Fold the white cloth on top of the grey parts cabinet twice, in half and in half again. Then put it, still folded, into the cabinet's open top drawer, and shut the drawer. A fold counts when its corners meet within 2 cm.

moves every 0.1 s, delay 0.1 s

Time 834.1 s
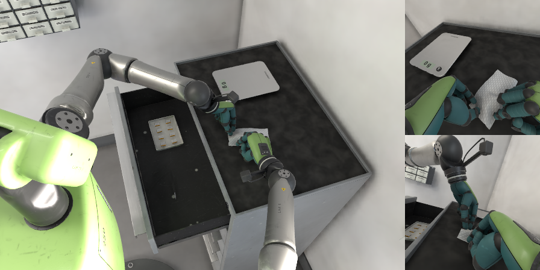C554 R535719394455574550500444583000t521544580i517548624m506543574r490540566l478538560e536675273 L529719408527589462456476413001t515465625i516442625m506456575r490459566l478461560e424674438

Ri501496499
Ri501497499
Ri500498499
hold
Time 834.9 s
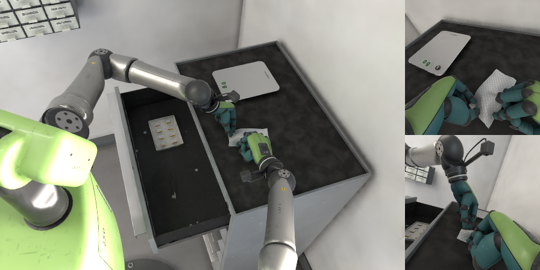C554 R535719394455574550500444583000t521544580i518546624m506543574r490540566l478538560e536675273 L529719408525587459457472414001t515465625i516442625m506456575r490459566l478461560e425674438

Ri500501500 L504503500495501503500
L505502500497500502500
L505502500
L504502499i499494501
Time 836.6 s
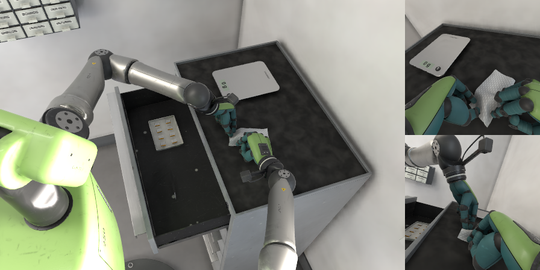C554 R535719394455574550500444583000t521544580i517549625m506543574r490540566l478538560e536675273 L529719407529589466456481412002t515465625i516441626m506456575r490459566l478461560e425675438

R500500501 L498504498510500496500
R500496501 L499504499506500497500
R500491501 L499503500
R502486503 Lt499500500i499496501
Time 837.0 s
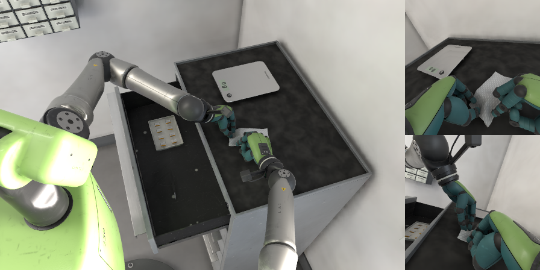C554 R535719394455574550500444583000t521544580i517547624m506543574r490540566l478538560e536675273 L528719407536591479455497411002t516465625i515440626m506456575r490459566l478461560e425677437

R503484505 Li499497500
R502489504
hold
hold
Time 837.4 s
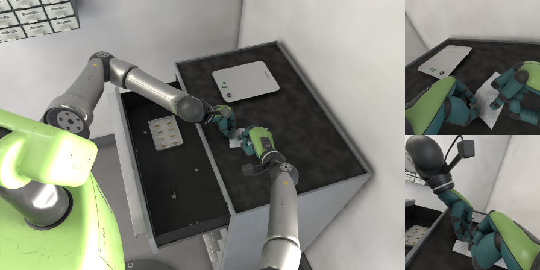C554 R535713396455574550500444583000t521544580i517547624m506543574r490540566l478538560e537671274 L528719407536591479455497411002t516465625i515440626m506456575r490459566l478461560e424677437

R498506507 Li499498501
R495512512 Lt498500500i499499501
R495513510
R497511503 Li499499500
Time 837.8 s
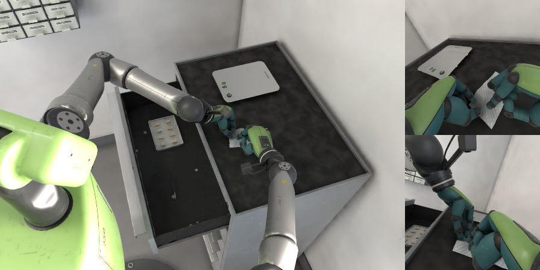C554 R534716398454574550500444583000t521544580i517547624m506543574r490540566l478538560e535673277 L528719407536591479455497411002t516465625i515440626m506456575r490459566l478461560e424676437

R498508499
R497505497
R497503495 Li499499500
R497501493 Li499500500
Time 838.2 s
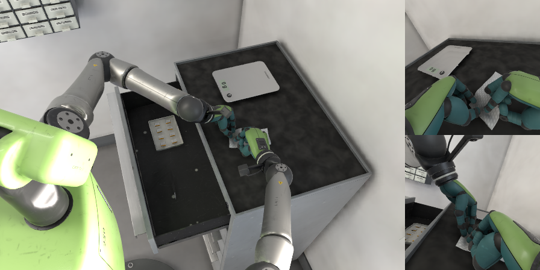C554 R533719398455574550500444583000t521544580i517547624m506543574r490540566l478538560e535675277 L528719407536591479455497411002t515465625i515440626m506456575r490459566l478461560e424676437

R498501492
R499501493 Lt498499499
hold
hold
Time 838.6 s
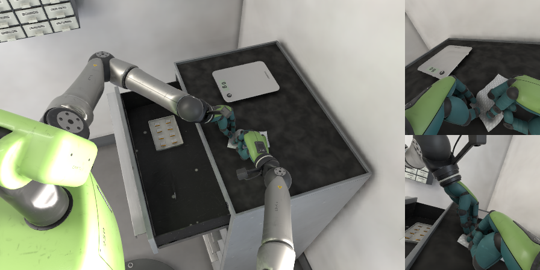C554 R532719395455574550500444583000t521544580i517549625m506543574r490540566l478538560e536675273 L528719407536591479455497411002t515465624i516441626m506456575r490459566l478461560e424676438

Lt498500500i499500500
hold
R501499499i500498499 L500501500
R502494498 L501495501500501501500i500501499
R504487497 L502489502501503501500
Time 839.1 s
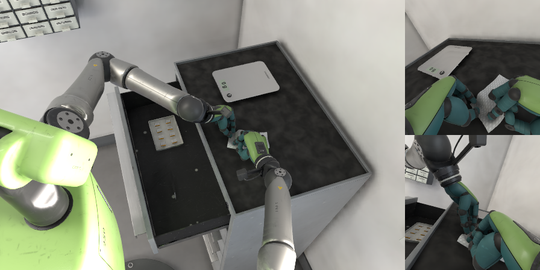C554 R532719395455574550500444583000t521544580i517546624m506543574r490540566l478538560e536675273 L528719407536591479455497411001t514465624i516441626m506456575r490459566l478461560e425677437

R510484492500502499500 L502489503503508502500t501500500
R518484487500504498500 L502493502505513503500e497489503
R522486483500504497500 L503496502506515503500i500499501
R521487484500504497500 L503497501505515502500
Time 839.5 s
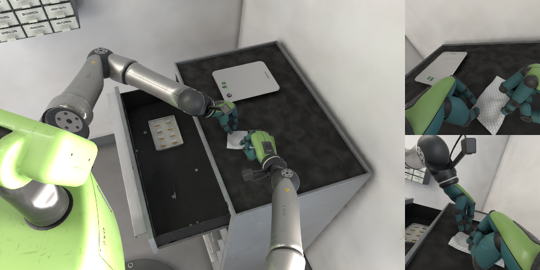C554 R538712391458575552502444583000t521544580i518545623m506543574r490540566l478538560e539670268 L529715408530593480443500418001t514465624i516442625m506456575r490459566l478461560e424673438

R513493490 L501498501503509501500
hold
R500500500 L500500500
hold
hold
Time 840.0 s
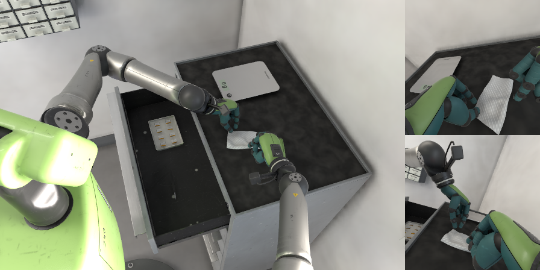C554 R543710387461576553503444583000t521544580i518545623m506543574r490540566l478538560e540667264 L530714408526594480434502425001t515465624i516441626m506456575r490459566l478461560e423672439

hold
R511495493500502498500 L502498501502507502500t500506500i499495499
R520490487500504497500 L503497501505514503500t500511500i499489499
R522488485500504498500 L504497501506516503500i499490500
R517490488500503498500 L503497502506516503500
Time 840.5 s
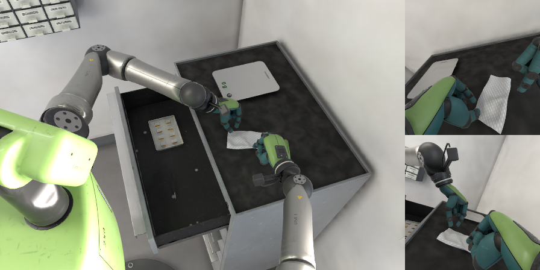C554 R548707384465577554505444583000t521544580i518545623m506543574r490540566l478538560e541665260 L531714408522596481427503432008t515470624i515437625m506456575r490459566l478461560e423671439

R510494494 L504497502506516503500
R503498498 L504497502506516503500i500499500
L504497502506516503500
L504496502506516502500
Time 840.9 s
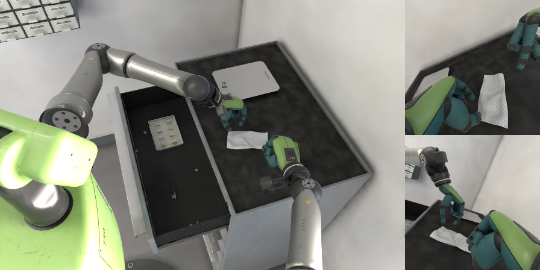C554 R552705381467577555506444583000t521544580i518545623m506543574r490540566l478538560e542663257 L532713409513598486412504452017t515475624i515431625m506456575r490459566l478461560e424669439

L503497501506516502500
L503497501505515503500
L504496501505515503500
L504497502506516503500
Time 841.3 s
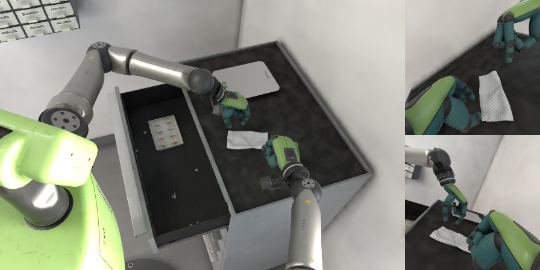C554 R552705381468577555506444583000t521543580i518545623m506543574r490540566l478538560e542663257 L533711409506600492403504475017t515476624i515431625m506456575r490459566l478461560e425669439

L503497502506516503500
L503497502506515503500
L502498501504509502500
L501499500501503500500
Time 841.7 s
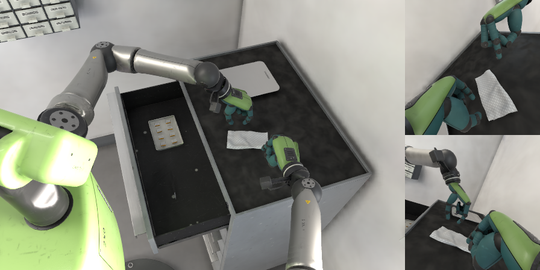C554 R552705381468577555506444583000t521543580i518545623m506543574r490540566l478538560e542663257 L535710410500600500400500499017t515476624i515431625m506456575r490459566l478461560e429668439

hold
hold
R513496488498502500500 Lt501504500i500497500
R525493475497503500500 L501500499i500496500
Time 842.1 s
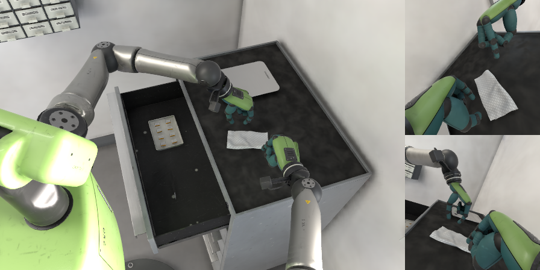C554 R552705381468577555506444583000t521543580i518545623m506543574r490540566l478538560e542663257 L535710410500600501400500502017t515476624i515431625m506456575r490459566l478461560e429668439

R532490466497504500500 L507502491500502500500
R533491463496504501500 L513505483500503500500t500501500e518504497
R535491463496504501500 L516507478500504500500
R534491465496503501500 L516507478500504500500
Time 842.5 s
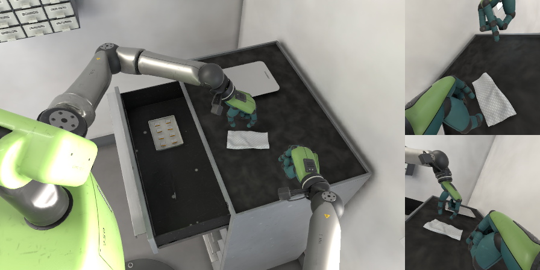C554 R565701368470580553511448585000t521543580i518545623m506543574r490540566l478538560e543657248 L538711406500600501400500504023t515479624i515427625m506456575r490459566l478461560e433669439

R530492469496503500500 L512511483500503500500
R525493475497503500500 L508516488500502500500
R513497486 L503516493
R505499495 L501514497
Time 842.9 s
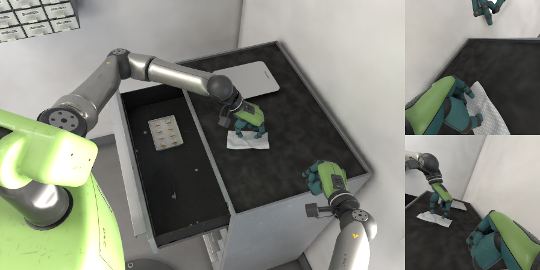C554 R578698354472582550516453587000t521543580i518545623m506543574r490540566l478538560e543652241 L543716398500600501400500509023t515479624i515427625m506456575r490459566l478461560e440673436

L500508500
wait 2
Li499500500
hold
Lt500496500i500504500
hold
